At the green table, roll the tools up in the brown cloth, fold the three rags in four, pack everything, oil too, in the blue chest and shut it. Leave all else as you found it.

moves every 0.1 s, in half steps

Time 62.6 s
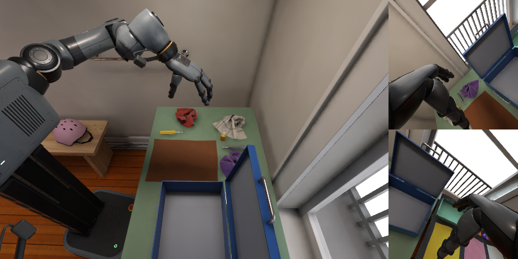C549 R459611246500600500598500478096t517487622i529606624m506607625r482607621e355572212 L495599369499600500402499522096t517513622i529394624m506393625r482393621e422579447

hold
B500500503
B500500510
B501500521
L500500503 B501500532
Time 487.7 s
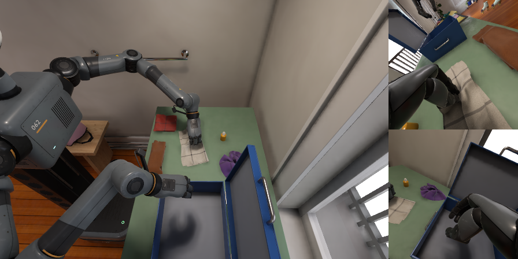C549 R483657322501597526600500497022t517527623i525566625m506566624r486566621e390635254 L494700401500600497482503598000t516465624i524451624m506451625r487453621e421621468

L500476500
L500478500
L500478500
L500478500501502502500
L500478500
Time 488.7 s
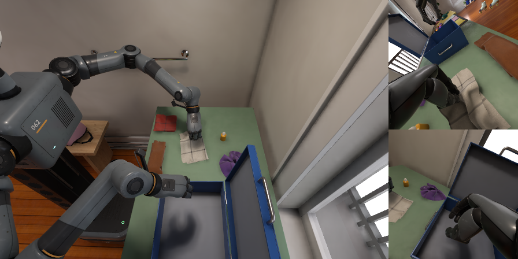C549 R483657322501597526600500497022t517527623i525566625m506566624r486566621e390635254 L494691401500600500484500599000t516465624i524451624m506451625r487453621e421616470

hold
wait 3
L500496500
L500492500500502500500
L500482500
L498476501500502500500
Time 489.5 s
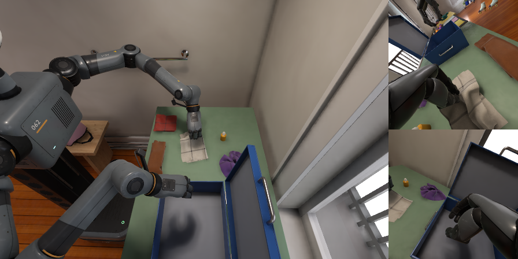C549 R483657322500597526600500497022t517527623i525566625m506566624r486566621e390635254 L494688401500600500485500599000t516465624i524451624m506451625r487453621e421616470

L498470501500504500500e500484503
L497468500500504500500e500482503
L497468500500504500500e500480503
L497470503500506500500e498484504
L497472503500506500500e498490501
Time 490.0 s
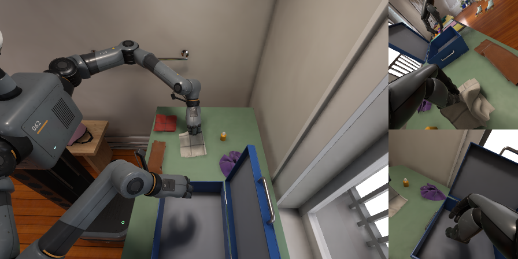C549 R483657322501597526600500497022t517527623i525566625m506566624r486566621e390636254 L493680401500600500489500599000t516465624i524451624m506451625r487453621e421611471

L497474503500506500500
L497478503501506502500
L495482504503506500500
L497480505504506499500
L495482507506506501500
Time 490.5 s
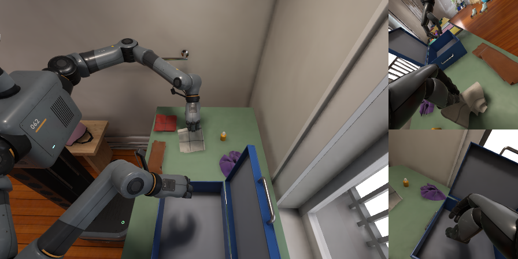C549 R483657322500597526600500497022t517527623i525566625m506566624r486566621e389635254 L493674402500600502495498600000t516465624i524451624m506451625r487453621e420609471

L494482508508506501500
L492484509511506501500
L491484510511506501500
L491486510511508501500
L493490511513506500500
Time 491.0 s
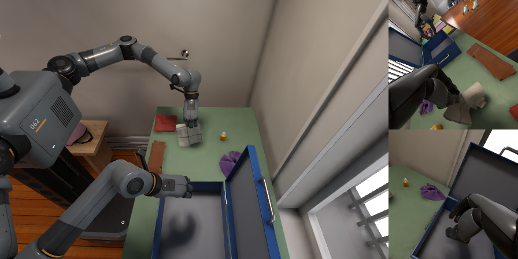C549 R483657322501597526600500497022t517527623i525566625m506566624r486566621e389635254 L490670405500599512501488599000t516465624i524451624m506451625r487453621e420606471

L495494509511506501500
L495496507508504501500
L495498504
hold
hold
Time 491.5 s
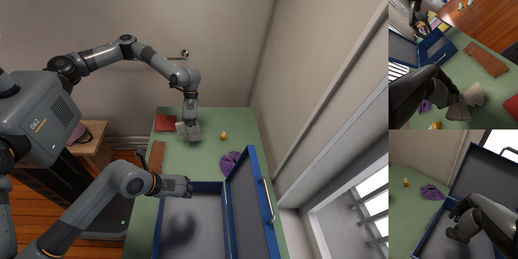C549 R483657322501597526600500497022t517527623i525566625m506566624r486566621e389635254 L489669407500599517503483598000t516465624i524451624m506451625r487453621e420604471

hold
hold
hold
hold
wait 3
L499500506504502499500
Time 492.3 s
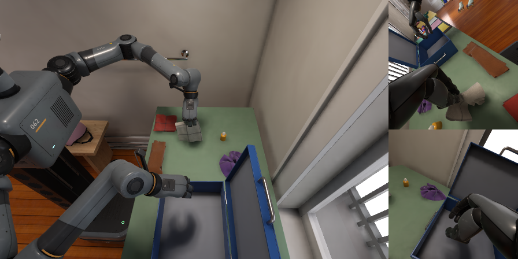C549 R483657322501597526600500497022t517527623i525566625m506566624r486566621e389635254 L490670407500599517503483599000t516465624i524451624m506451625r487453621e420604471

L499500511507502499500
L499500514510500500500
L500502518513498500500
L499502521514500498500
L499502521514500498500
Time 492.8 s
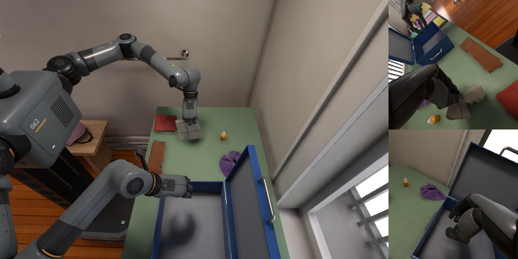C549 R483657322501597526600500497022t517527623i525566625m506566624r486566621e389635254 L489670411501596526504474596000t516465624i524451624m506451625r487453621e420603471

L498502523516500500500
L499502521514500498500
L500500516512500498500
L499500511508500501500
hold
